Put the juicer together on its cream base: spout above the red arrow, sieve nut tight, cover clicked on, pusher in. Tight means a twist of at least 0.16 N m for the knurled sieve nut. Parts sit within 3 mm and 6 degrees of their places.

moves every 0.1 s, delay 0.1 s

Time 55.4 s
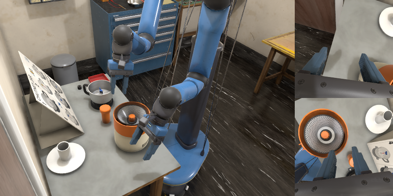C539 R468653452491594468403485482037e498641534 L490679394457585470443500582075e558654474

R453492541492517497500 L444499513500508501500
R452500542492517497500 L444499514500508501500
R452507541492517497500 L444499514500508501500
R454514539492517496500 L443501513500509501500
R456519536491517495500 L443503512500509502500
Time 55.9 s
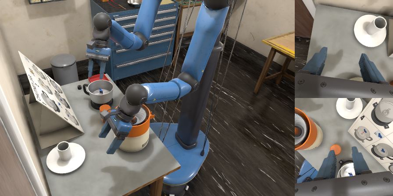C539 R442654474486589457402492516037e492647550 L459679401452585477457500590075e544651466

R463520531491515495500 L444507513500509502500
R473516524493512497500 L446511513499509502500
R483510515496507498500 L447514512499509502500
R494504506 L449516511499509503500
R499501501500501500500 L457515510499508503500
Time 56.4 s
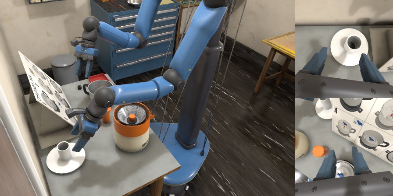C539 R428661485483585451406501534037e492650559 L431685407447583484471500596075e530645461

L469512507499507502500
L481506504
L493502501
R501499500
hold
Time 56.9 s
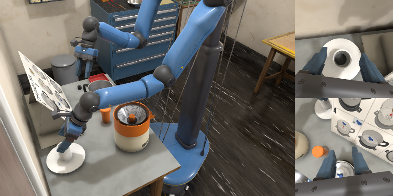C539 R429662485483585451406500534037e492650560 L419689409444582488479500598075e521640458

hold
L500500500
L500502500
L500512500500501500500
L501523500
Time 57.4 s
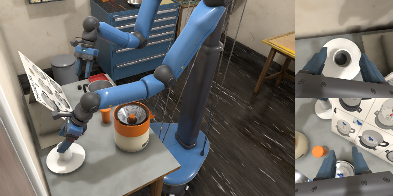C539 R429662485483585451406500534037e492650559 L419690409444582488479500598075e521640458

L501529499
L500530499
L500527500
L501522501
L501516501
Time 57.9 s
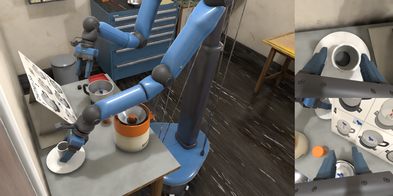C539 R429662485483585451406500534037e492650559 L419706409444582488480500598075e519638456

L500511500
L500506500
hold
hold
L501499500500500500464
hold
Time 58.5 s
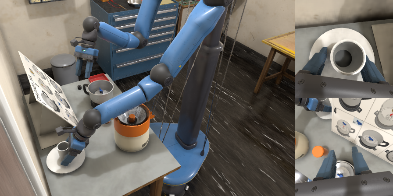C539 R429662485483585451406500534037e492650559 L419710409444582488480500598075e517637455

hold
hold
hold
hold
hold
hold
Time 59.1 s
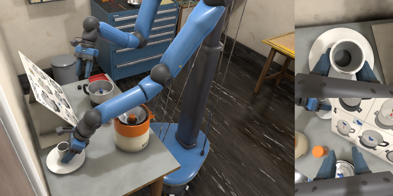C539 R429662485483585451406500534037e492650559 L419710409444582488479500598052e517637455

L501486501
L503470502
L509456504500502500500
L517449507500504500500
L523445510500505500500
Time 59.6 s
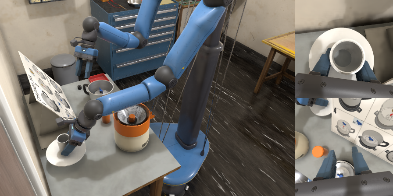C539 R428662485483585451406501534037e492650559 L423693411444582489482500598052e525642459

L526445511500505500500
L527447511501505500500
L528449512501506499500
L535456514500506499500
L543465517500505500500
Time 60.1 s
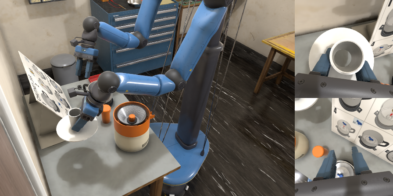C539 R429662485483585451406500534037e492650559 L437667417443582495491500600052e532646462

L550479521501505500500
L554491522501505500500
L556499523501505500500
L556504522500504500500
L555509522500504500500
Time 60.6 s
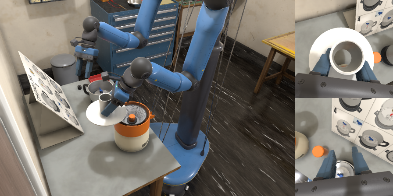C539 R429661485483585451406500534037e492650559 L468660430443582500500500600052e554654475

L551511521500504500500
L539512516500504500500
L525512511
L512508505
hold
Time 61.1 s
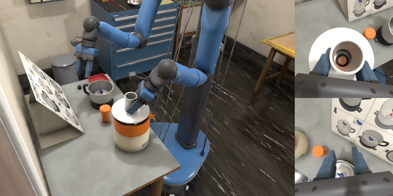C539 R429661485483585451406500534037e492650559 L486666438442582503505500600052e567655487

hold
hold
L500504501501501497500
L500509501501501495500
L500510501501500496500
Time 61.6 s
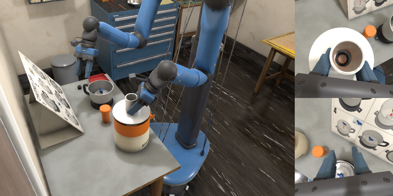C539 R429661485483585451406500534037e492650559 L486668438446584504506499600052e567655487

L500509500
L500508500
L500509500
L500513500
L499515499
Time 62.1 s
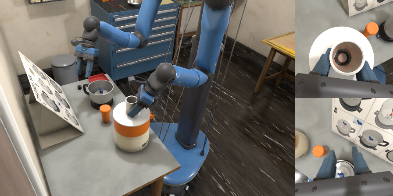C539 R429661485482585451406500534037e492649560 L487670438445584503506500600052e568655488

L499515499
hold
hold
L498507499
L498503499501500498520
L498502499
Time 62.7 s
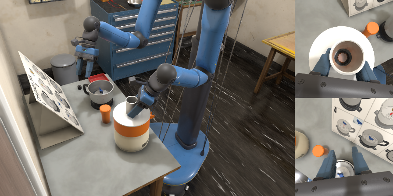C539 R429661485482585451406500534037e492650560 L487671438446584503506500600052e569655489

hold
L498502500
hold
hold
L500500499
